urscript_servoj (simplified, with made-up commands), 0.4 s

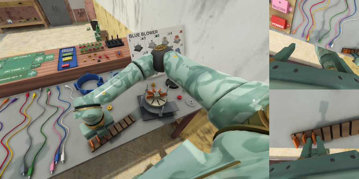R joints 92 15 -105 111 -129 92 64, 367 -12 48, 0 0 -100, 12 -99 0, 16. L joints 110 64 -80 105 154 -139 96, 448 347 292, 0 0 -100, 0 -100 0, 110. Torso joints 307. Base. Head -31 47. Camera 147 -41 522, 58 -35 -73, -51 -86 0
right: servoj([1.6109, 0.2543, -1.8244, 1.9350, -2.2486, 1.6082, 1.1210])
right: rq_move(218)
left: servoj([1.9237, 1.1214, -1.3942, 1.8298, 2.6924, -2.4325, 1.6819])
left: rq_move(0)
set_torso([0.307])
set_base([0.000, 0.000, 0.0000])
set_head([-0.5408, 0.8207])

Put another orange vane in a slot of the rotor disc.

right: servoj([1.5833, 0.2482, -1.8428, 1.9140, -2.2717, 1.5858, 1.1255])
set_base([0.000, 0.000, -0.0002])
set_head([-0.5392, 0.8215])
